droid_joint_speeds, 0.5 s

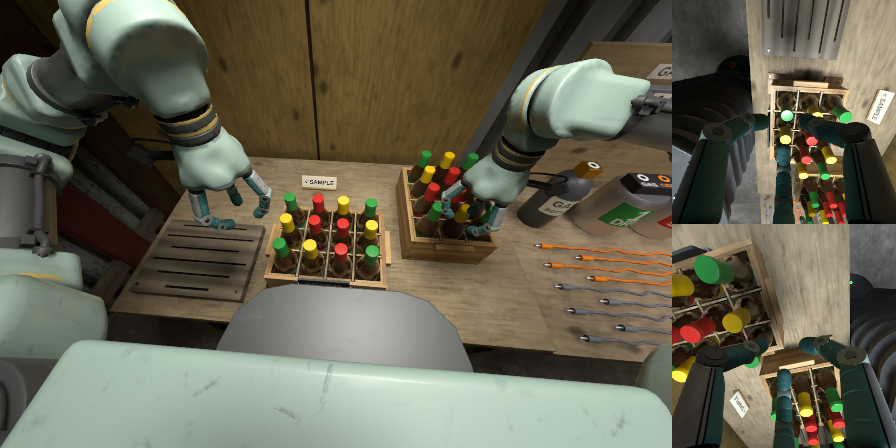R joints 102 54 -93 125 135 -111 -29, 398 -245 250, 0 0 -100, -71 71 0, 41, tips 0 -29 147, 25 14 146, -25 14 146. L joints 92 42 -60 135 -122 143 74, 324 187 325, 0 0 -100, 84 54 0, 40, tips 0 28 147, 24 -14 146, -24 -14 147. Torso joints 385. Base. Camera 98 5 628, 57 4 -82, 7 -100 0

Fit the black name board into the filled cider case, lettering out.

[0.00, 0.00, 0.00, 0.00, 0.00, 0.00, 0.00, 0.71, 0.000, 0.000, 0.000, 0.000, 0.000, 0.000, 0.000, 0.000, 0.000, -0.05, 0.23, -0.04, -0.05, -0.07, -0.04, -0.01, 0.72, 0.000, 0.000, 0.000, 0.000, 0.000, 0.000, 0.000, 0.000, 0.000, 0.000, 0.000, 0.000, 0.000]
